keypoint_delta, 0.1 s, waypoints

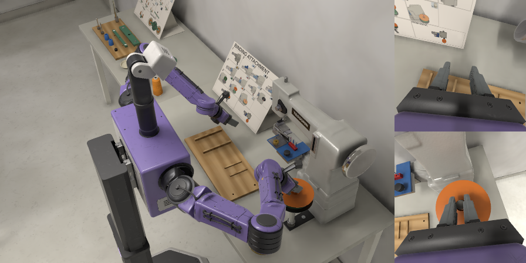R 285 1375 1082, 58 76 28, 43 1 -90, 19. L 69 1471 1561, 56 76 33, 51 0 -86, 45. Base. Camera 1627, -4 70 71, 100 6 0

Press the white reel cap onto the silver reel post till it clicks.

R500500500492500513505501486 L500500500 B500500500
